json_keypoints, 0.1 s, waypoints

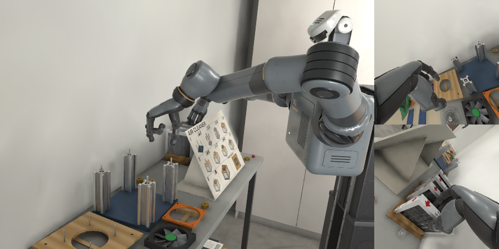R 426 -717 151, 23 -11 -97, 42 91 0, 34, tips 17 21 124, 26 72 125, 6 72 125, -15 73 121. L 560 119 354, 0 -1 -100, -98 20 0, 31, tips 17 -13 124, 26 -79 125, 6 -43 74, -13 -40 67. Base. Camera 502 1084 697, -1 -96 -29, -100 0 6
{"right": {"points": [398.3, -703.6, 267.4, 414.6, -741.0, 151.4, 437.1, -692.1, 151.3], "thumb": [16.6, 21.4, 123.6], "index": [25.8, 71.7, 124.7], "middle": [5.6, 71.8, 124.8], "ring": [-14.9, 72.6, 120.8]}, "left": {"points": [559.3, 119.9, 473.8, 534.4, 124.3, 353.7, 584.7, 114.2, 353.9], "thumb": [16.7, -13.3, 123.5], "index": [26.4, -78.8, 124.9], "middle": [5.6, -43.3, 74.4], "ring": [-13.1, -40.2, 66.7]}, "base": [0.0, 0.0, 0.000]}

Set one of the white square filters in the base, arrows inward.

{"right": {"points": [398.3, -703.7, 267.4, 415.9, -738.2, 151.4, 435.8, -694.9, 151.3], "thumb": [16.6, 26.4, 123.6], "index": [25.8, 66.7, 124.7], "middle": [5.6, 65.8, 124.8], "ring": [-14.9, 67.6, 120.8]}, "left": {"points": [559.3, 119.8, 473.2, 534.2, 124.2, 353.1, 585.0, 114.0, 353.3], "thumb": [16.3, -13.4, 123.5], "index": [26.4, -79.2, 124.9], "middle": [5.6, -43.7, 74.2], "ring": [-13.3, -40.2, 66.8]}}
